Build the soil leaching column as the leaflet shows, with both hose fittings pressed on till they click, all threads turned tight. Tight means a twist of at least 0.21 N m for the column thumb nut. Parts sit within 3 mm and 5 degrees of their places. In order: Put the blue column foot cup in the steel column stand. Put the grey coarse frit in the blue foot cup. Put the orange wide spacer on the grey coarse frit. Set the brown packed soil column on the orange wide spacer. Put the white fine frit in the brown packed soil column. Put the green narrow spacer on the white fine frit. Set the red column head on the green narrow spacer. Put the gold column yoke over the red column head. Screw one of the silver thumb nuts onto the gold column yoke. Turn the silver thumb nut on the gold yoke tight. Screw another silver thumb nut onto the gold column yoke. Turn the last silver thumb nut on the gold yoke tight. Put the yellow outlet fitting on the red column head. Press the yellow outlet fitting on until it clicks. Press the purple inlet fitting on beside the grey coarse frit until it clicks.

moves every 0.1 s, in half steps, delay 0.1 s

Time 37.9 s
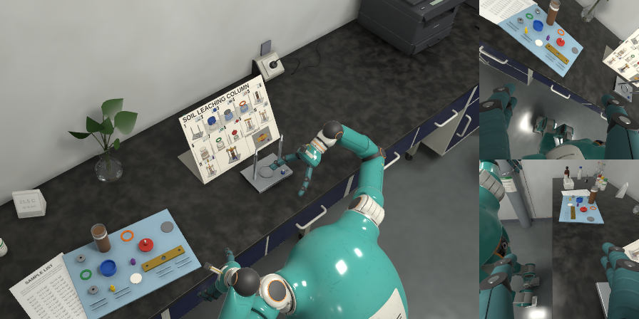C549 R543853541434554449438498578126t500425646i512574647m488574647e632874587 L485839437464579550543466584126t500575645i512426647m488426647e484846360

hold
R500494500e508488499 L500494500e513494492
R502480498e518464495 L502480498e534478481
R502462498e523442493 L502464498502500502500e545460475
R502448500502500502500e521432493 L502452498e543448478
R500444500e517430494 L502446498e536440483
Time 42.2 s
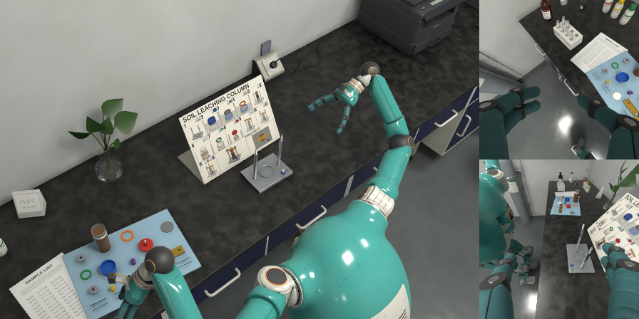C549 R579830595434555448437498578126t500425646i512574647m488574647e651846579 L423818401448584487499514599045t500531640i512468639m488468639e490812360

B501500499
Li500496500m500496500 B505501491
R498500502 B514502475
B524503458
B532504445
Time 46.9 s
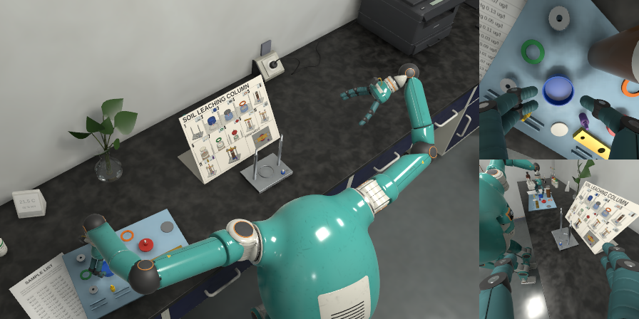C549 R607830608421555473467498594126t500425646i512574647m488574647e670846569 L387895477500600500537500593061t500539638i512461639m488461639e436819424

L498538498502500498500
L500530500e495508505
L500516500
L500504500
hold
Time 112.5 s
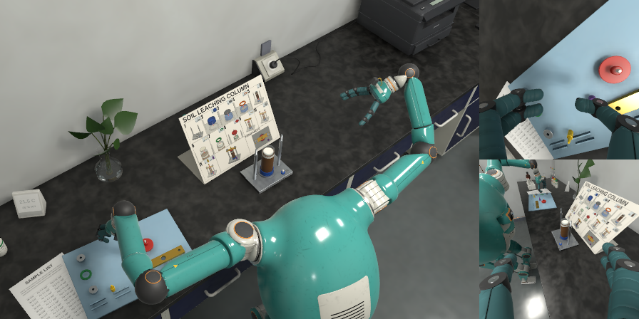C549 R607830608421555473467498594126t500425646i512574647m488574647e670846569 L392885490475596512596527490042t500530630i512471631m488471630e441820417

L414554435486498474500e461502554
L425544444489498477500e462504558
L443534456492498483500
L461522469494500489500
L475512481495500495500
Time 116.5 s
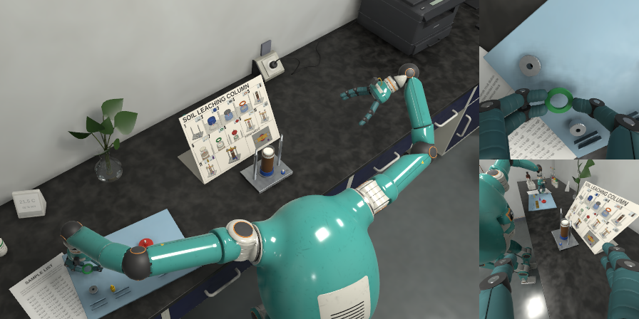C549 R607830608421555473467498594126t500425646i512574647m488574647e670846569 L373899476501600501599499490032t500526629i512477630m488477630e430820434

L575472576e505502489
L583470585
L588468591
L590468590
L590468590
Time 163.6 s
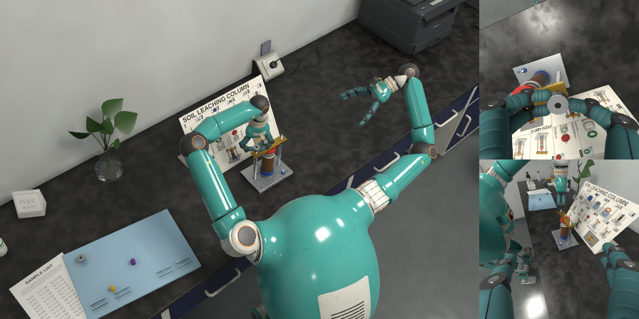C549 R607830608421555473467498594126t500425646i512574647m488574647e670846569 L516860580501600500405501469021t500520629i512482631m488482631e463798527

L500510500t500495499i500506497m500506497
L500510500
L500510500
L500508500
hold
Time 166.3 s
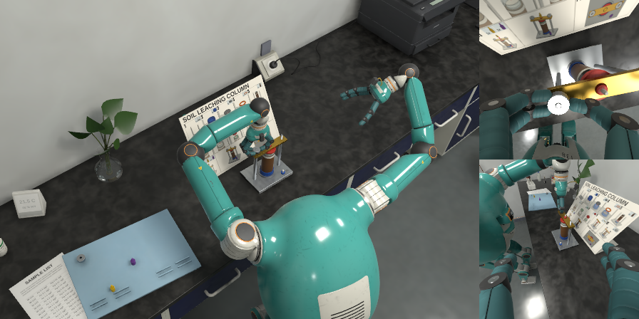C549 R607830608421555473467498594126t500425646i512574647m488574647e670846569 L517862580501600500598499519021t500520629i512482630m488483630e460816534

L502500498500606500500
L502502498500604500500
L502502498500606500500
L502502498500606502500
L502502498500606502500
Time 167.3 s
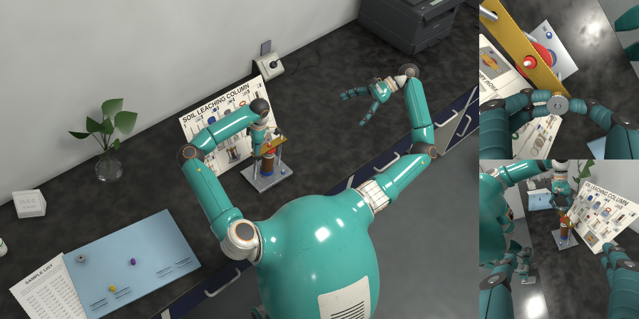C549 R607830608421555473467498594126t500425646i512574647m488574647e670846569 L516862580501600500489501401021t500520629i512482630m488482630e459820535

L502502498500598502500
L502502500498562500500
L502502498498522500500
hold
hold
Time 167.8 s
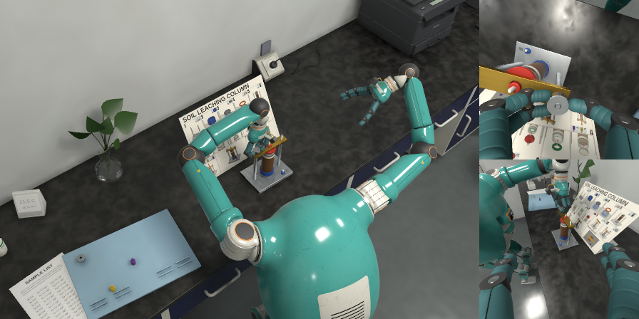C549 R607830608421555473467498594126t500425646i512574647m488574647e670846569 L516862580501600500437500422021t500520629i512482630m488482630e459822535

L500500500
hold
hold
hold
L500500500
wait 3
L502500498500498500500t500496499i500504499m500504499
L504502497500494500500t500499500i500501500m500501500
L502502498500486500500t500501500i500499500m500499500
L502502498500474500500t500502500i500498500m500498500
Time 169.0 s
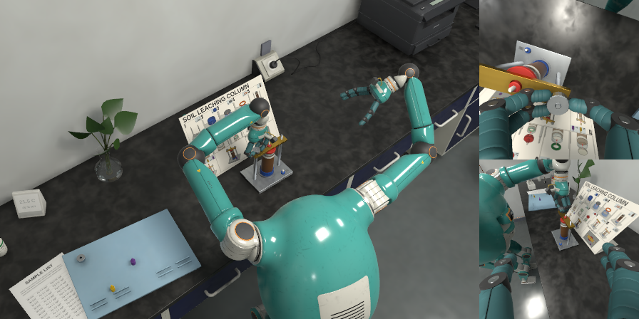C549 R607830608421555473467498594126t500425646i512574647m488574647e670846569 L516862580501600500440500420022t500521629i512482630m488481630e459822535

L502502498502448500500t500504500i500496500m500497500
L502502498502422500500i500496500m500497500
L500500500500406500500
L500500500500400498500m500499499
L502498500500394498500i500499500e499480494
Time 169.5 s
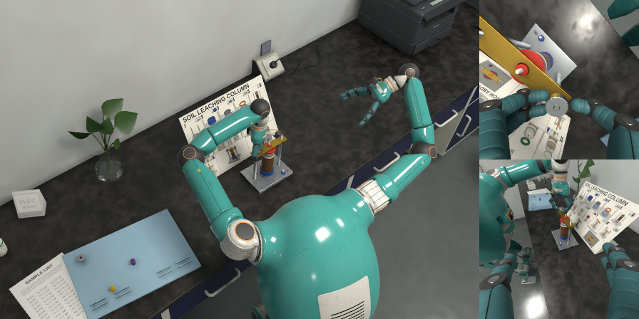C549 R607830608421555473467498594126t500425646i512574647m488574647e670846569 L517863580501600500490500401030t500524629i512478630m488477630e459821535

L502500500500394500500i500499500m500499500
L500500502500394500500
L500500502502394500500
L500498502502396500500
L500500500500394500500
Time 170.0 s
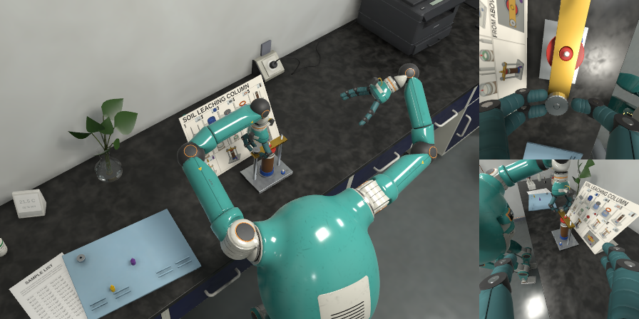C549 R607830608421555473467498594126t500425646i512574647m488574647e670846569 L517863580501600500577500436031t500525629i512477630m488476630e460817534

L500500500500394498500
L498500502502396498500e503480495
L498500502500394500500
L500498500500394500500
L500502500500396500500
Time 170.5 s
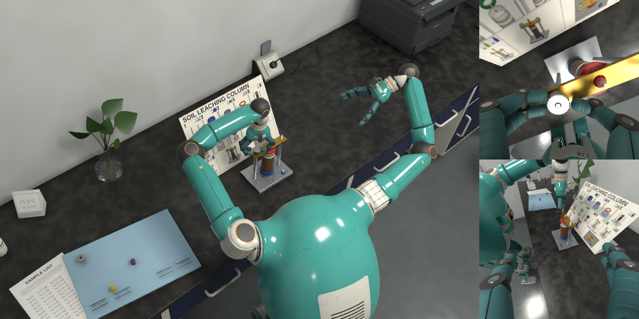C549 R607830608421555473467498594126t500425646i512574647m488574647e670846569 L517862580501600500596499529031t500525629i512477630m488476630e460812533

L498500502502394500500e503480493
L498500502502394498500
L500500500500394498500
L498498500500394500500
L498500500500396500500e507476493
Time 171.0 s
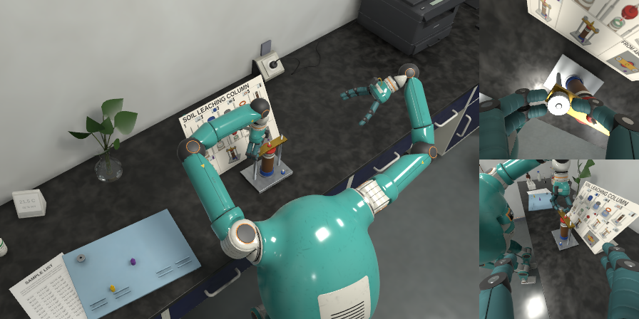C549 R607830608421555473467498594126t500425646i512574647m488574647e670846569 L517863580501600500528499596031t500525629i512477630m488476630e460808531

L498500500500396500500
L498500500502394500500
L500500498502394498500
L500498498502394498500
L498500498500396498500e511474492
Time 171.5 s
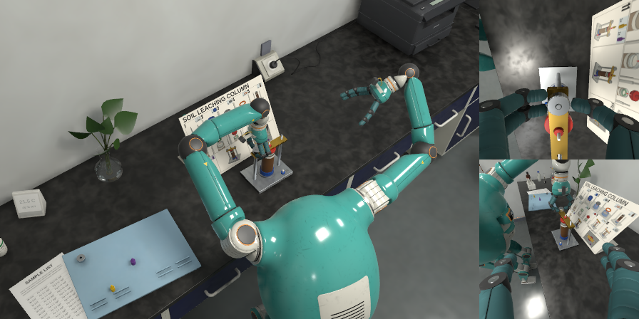C549 R607830608421555473467498594126t500425646i512574647m488574647e670846569 L517863580501600501436500577031t500525629i512477630m488476630e462803529

L500500500500396500500
L500500500500394500500
L500500498500394498500
L500498498502394498500
L498500498500402500500
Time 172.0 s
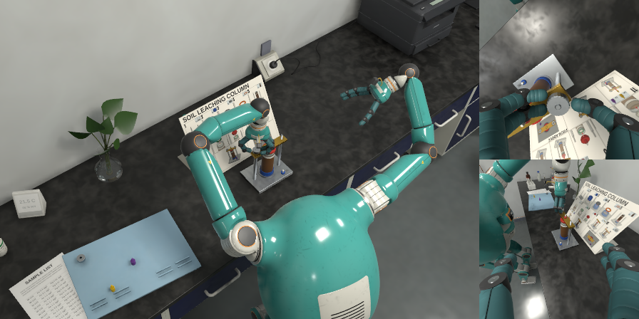C549 R607830608421555473467498594126t500425646i512574647m488574647e670846569 L516863580501600500402501480031t500525629i512477630m488476630e465795526

L500500500500438500500
L500500500500478500500
hold
L500500500
Lt500495500i500504500m500504500
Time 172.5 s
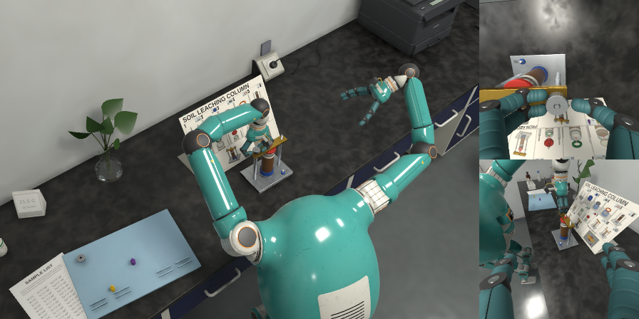C549 R607830608421555473467498594126t500425646i512574647m488574647e670846569 L516862580501600500416501445031t500525629i512477630m488476630e466794526

L502500502500502500500i500505500
L502500502500506500500t500495500m500505500
L500500502500508500500t500497500i500505500m500505500
L500500500500512500500t500502500i500502500
L500500500500528500500i500501500m500499500
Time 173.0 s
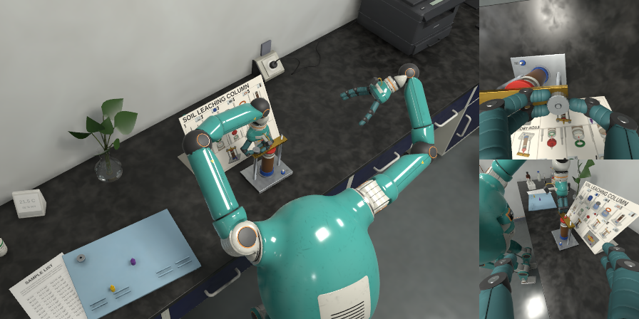C549 R607830608421555473467498594126t500425646i512574647m488574647e670846569 L517862580501600500413501451022t500521630i512481631m488481631e466794526

L500500500500550500500t500499498i500501499m500501499
L500500500500576500500t500496498i500503498m500502498
L500502500500596500500t500498499i500501499m500502499
L500500502500606502500t500497499i500503499m500503499e493518507
L500500502498608502500t500497499m500504499
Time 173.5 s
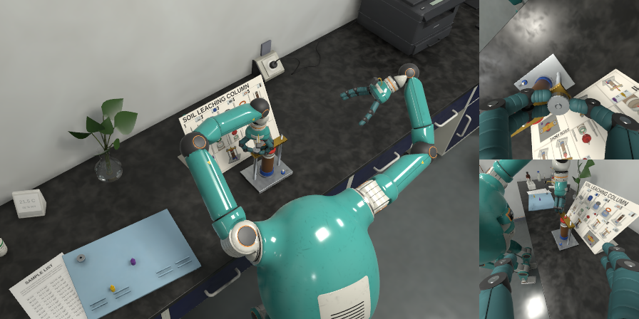C549 R607830608421555473467498594126t500425646i512574647m488574647e670846569 L517862580501600501401501511022t500521629i512482630m488481630e464798527

L502502502498608502500t500496499i500503499
L502502502500608500500t500495499i500503499m500504499
L502502502500608500500t500495498i500504499m500504499
L502500502500610500500t500494498m500505499
L502502502500610502500m500505498
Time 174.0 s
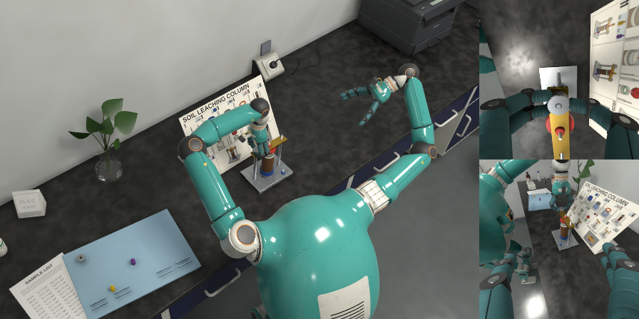C549 R607830608421555473467498594126t500425646i512574647m488574647e670846569 L517862580501600501457500590021t500520629i512483630m488482630e462804530

L504502499500608502500i500505498m500506498e499516508
L504502499498608502500
L504502499498608500500
L504502499500610500500
L504502499500608500500
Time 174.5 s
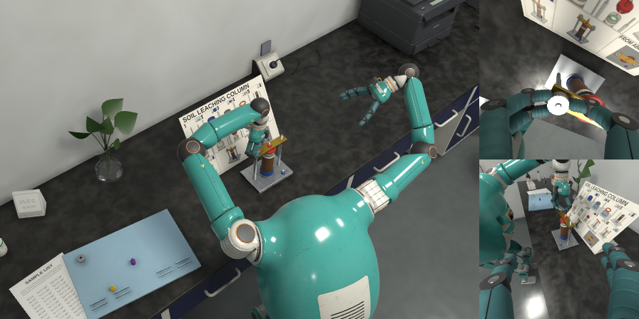C549 R607830608421555473467498594126t500425646i512574647m488574647e670846569 L517862580501600501562499579021t500520629i512483630m488482630e460811532

L504502499500608502500e503512508
L504502497500608502500
L504502497500610500500
L504502497498610500500
L504502497498610502500
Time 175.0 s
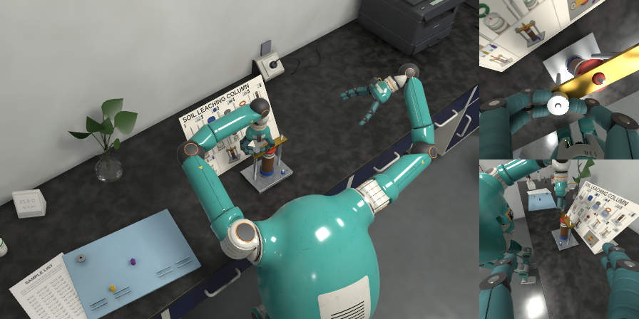C549 R607830608421555473467498594126t500425646i512574647m488574647e670846569 L517862580501600500599499489020t500520629i512483630m488482630e460815533

L504502497500608502500
L504502497500608500500
L504502497500610500500
L504502497500610500500
L504502497498610502500e500508502
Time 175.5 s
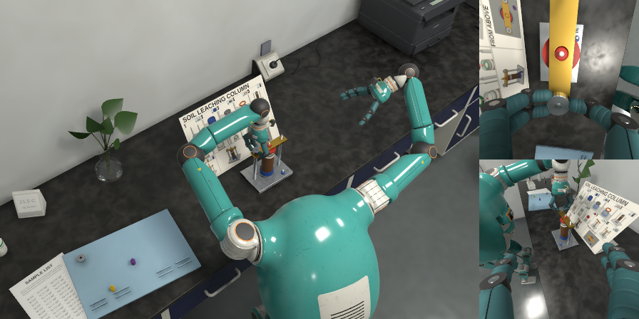C549 R607830608421555473467498594126t500425646i512574647m488574647e670846569 L517862580501600501544500410020t500520629i512483630m488482630e459820535

L502502498498608502500
L502502498500608500500
L502502498500610500500
L502502498500602500500
L504502497498564502500
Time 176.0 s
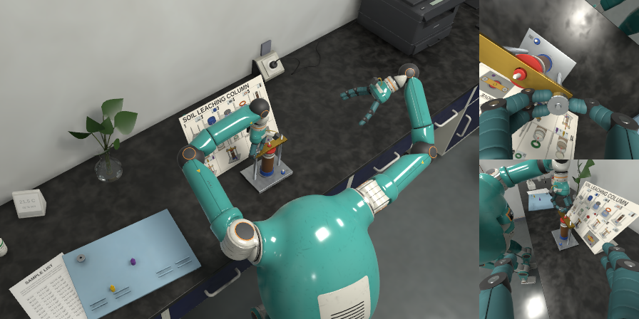C549 R607830608421555473467498594126t500425646i512574647m488574647e670846569 L516863580501600501457501410020t500520629i512483630m488482630e459822535

L504502497498524502500
hold
hold
L500500500500500500500
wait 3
L502502498500498500500i500504499
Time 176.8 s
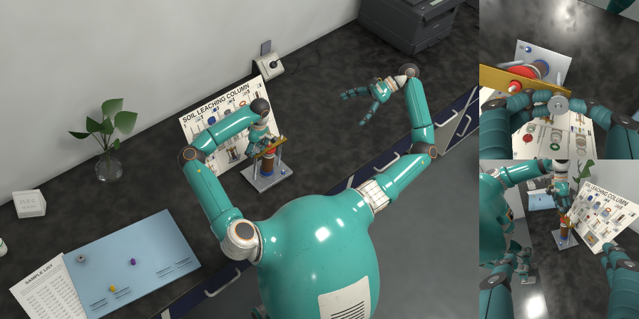C549 R607830608421555473467498594126t500425646i512574647m488574647e670846569 L516862580500600500440500420020t500520629i512483630m488482630e460823536

L504502497500494500500t500498499i500502499m500502499
L504502497500484500500t500501500i500499500m500499500
L504502497500472500500t500502500i500498500m500498500
L502502498500448500500t500503500i500496500m500497500e497486494
L500502500500424500500t500504500i500495500m500496500e497472490
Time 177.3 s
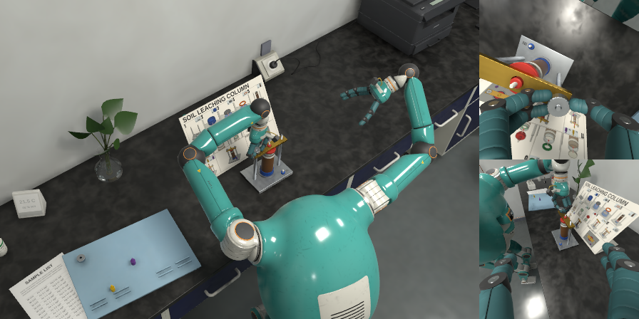C549 R607830608421555473467498594126t500425646i512574647m488574647e670846569 L517863580501600500460500408025t500522629i512482630m488479631e460822535

L500500500500406498500
L500500500502398498500i500497500e499480494
L500498502502396500500i500498500
L500500500500396500500
L500500500500396498500
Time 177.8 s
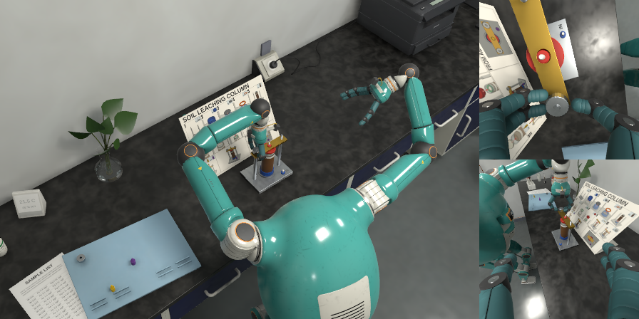C549 R607830608421555473467498594126t500425646i512574647m488574647e670846569 L517863580501600500549500413031t500525629i512477630m488476631e460816534

L500498502500394500500e501482496
L500500502500396500500
L502500502502394500500
L500502500500394500500e503480493
L500498500502396498500
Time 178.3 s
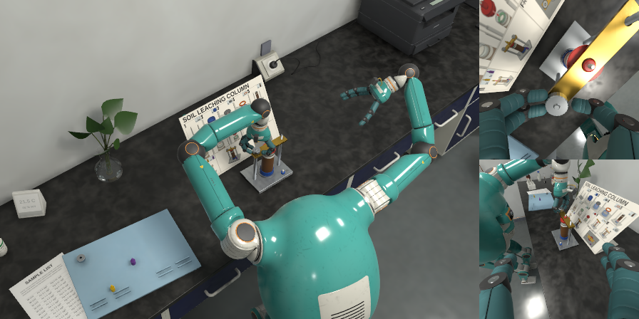C549 R607830608421555473467498594126t500425646i512574647m488574647e670846569 L517863580501600500600499492032t500525629i512477630m488476631e460811533

L500500500502396498500
L500498502500396500500
L498500502500394500500
L498500502500394500500
L498500500500396498500
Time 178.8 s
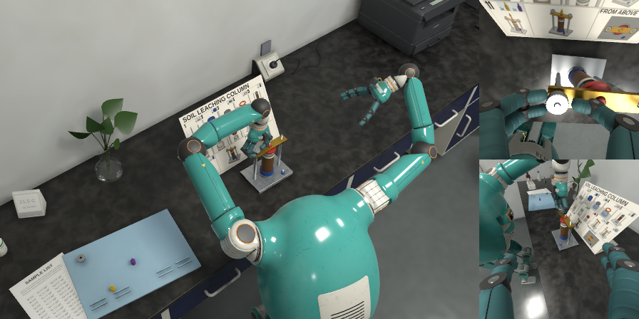C549 R607830608421555473467498594126t500425646i512574647m488574647e670846569 L517863580501600501570499572032t500525629i512477630m488476631e461808531

L500500500502396498500
L498500500500394500500
L498498500500394500500
L498500500500394500500
L498500500502396498500i500499501e507476491
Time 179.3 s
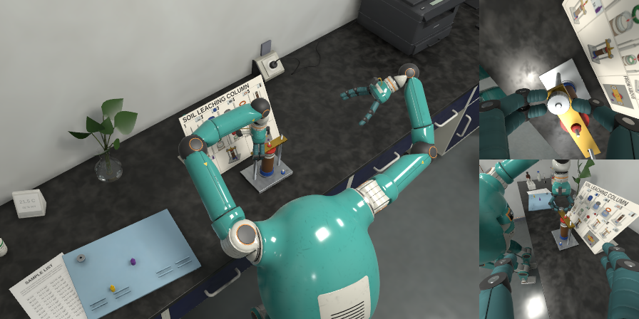C549 R607830608421555473467498594126t500425646i512574647m488574647e670846569 L517863580501600500470500595032t500525629i512477630m488476631e462803530

L498500500502396498500
L500500498500396500500i500499500
L500500498500396500500
L500500500500396500500
L498500498500396498500e513472490
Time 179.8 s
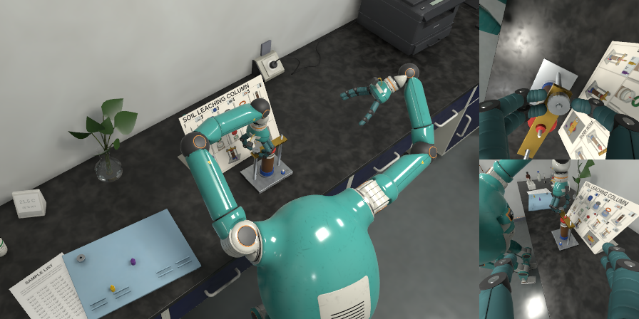C549 R607830608421555473467498594126t500425646i512574647m488574647e670846569 L517863580500600500404500529032t500525629i512476630m488476631e465797528

L500498498502396498500
L500498498502396500500e520464485
L500502498500402500500
L500498500500438498500
L500498500500478498500
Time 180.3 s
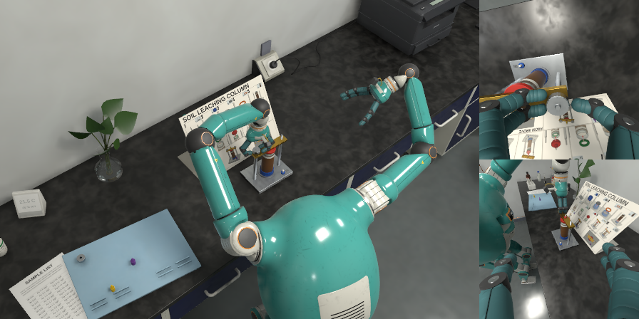C549 R607830608421555473467498594126t500425646i512574647m488574647e670846569 L517863580501600500415501447032t500525629i512476630m488476631e469790525

L498500500500496500500
hold
Lt500496500i500504500m500504500
L500500500500504500500t500495500i500505500m500505500
L500500500500506500500m500505500
L500500500500508500500t500497500i500505500m500505500
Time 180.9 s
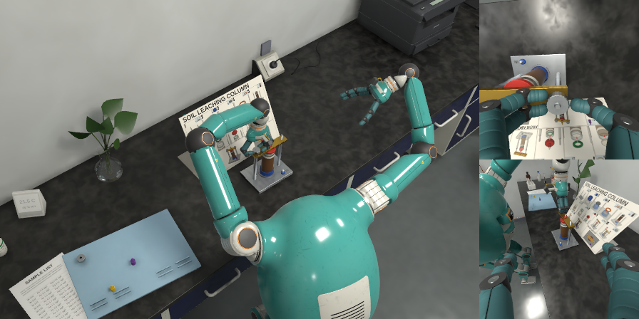C549 R607830608421555473467498594126t500425646i512574647m488574647e670846569 L517863580501600500415501447025t500522629i512479630m488479631e469790525

L500500500500512500500t500498500i500499500m500505500
L500502500500528500500t500502500i500501500m500501500
L498502500500548500500t500500499i500502499m500501499
L500502500500576500500t500498498i500504498m500502498
L500500500500596502500t500496498i500504498m500503498
